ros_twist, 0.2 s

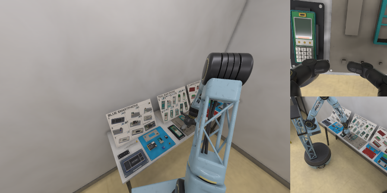R 545 -290 865, 8 0 -100, 39 -92 3, 33, tips 0 -29 158, 30 124 157, 0 27 160, -30 124 157. Base. Camera 28 188 1635, 82 -13 -56, -16 -99 0

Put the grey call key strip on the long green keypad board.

twist: {linear: {x: 0.064, y: -0.208, z: 0.010}, angular: {x: 0.06, y: -0.21, z: 0.08}}
gripper: {position: 0.033}
thumb: {thumb_x: 0.000, thumb_y: 0.000, thumb_z: 0.000}
index: {index_x: 0.000, index_y: 0.000, index_z: 0.000}
middle: {middle_x: 0.000, middle_y: 0.000, middle_z: 0.000}
ring: {ring_x: 0.000, ring_y: 0.000, ring_z: 0.000}
cmd_vel: {linear: {x: 0.000, y: 0.000}, angular: {z: 0.00}}
